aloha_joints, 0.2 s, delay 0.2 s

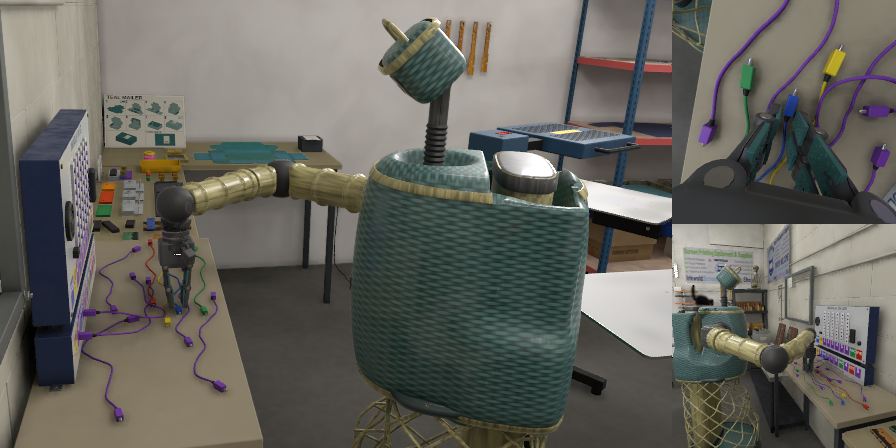R joints 85 40 95 117 -90 -91 -42, 627 -57 26, -3 5 -100, 88 48 0, 19. Torso joints 556. Base. Camera 46 1353 694, 14 -95 -30, -99 -16 5
[1.484, 0.698, 1.660, 2.045, -1.572, -1.586, -0.725, 0.17, 0.556, 0.000, 0.000, 0.000]

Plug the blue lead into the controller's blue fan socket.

[1.484, 0.698, 1.659, 2.045, -1.572, -1.586, -0.726, 0.00, 0.555, 0.000, 0.000, 0.000]
